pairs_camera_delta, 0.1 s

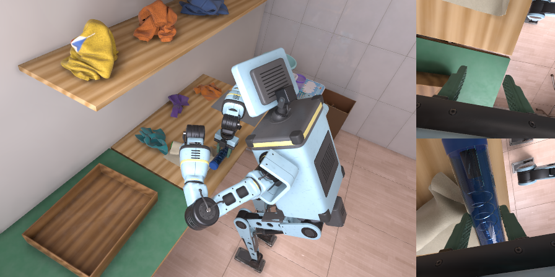R 79 73 1463, -10 72 69, 86 42 -30, 48. L -71 131 1248, -10 72 69, 85 42 -31, 61. Base. Camera 1149, 10 -71 -69

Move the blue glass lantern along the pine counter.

R: position x=+16 y=-36 z=+18 rotation rx=+0.1 ry=+0.1 rz=-0.1 grip=-6 | L: position x=+0 y=+0 z=+0 | base forward=+0 left=+0 turn_left=+0.0
